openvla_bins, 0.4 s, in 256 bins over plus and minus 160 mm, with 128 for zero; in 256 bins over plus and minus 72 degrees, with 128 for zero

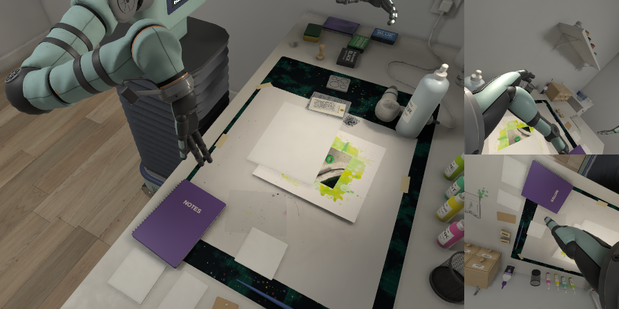R -41 0 579, 58 78 -23, -5 32 95, 23, tips 47 88 62, 23 118 85, 3 129 86. L 319 -352 799, -65 68 -34, -75 -51 42, 81, tips 13 31 89, 18 -110 90, 3 -111 91. Camera 776, -1 -63 -78

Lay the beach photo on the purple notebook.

190 191 236 197 204 166 74 128 128 128 128 128 128 128 128 128 128 128 128 128 128 128 255 128 128 128 128 128 128 128 128 128
